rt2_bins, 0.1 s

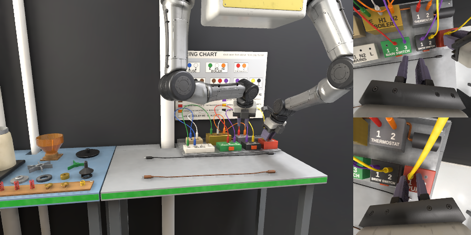R 222 -237 71, 45 15 -88, 33 -94 0, 21. L 177 -82 156, 44 -16 -88, -35 -94 0, 21. Base. Camera -770 379 368, 97 -16 -19, -16 -99 0

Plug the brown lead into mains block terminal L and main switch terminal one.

0 120 125 132 128 128 128 185 128 128 128 128 128 128 199 128 128 128
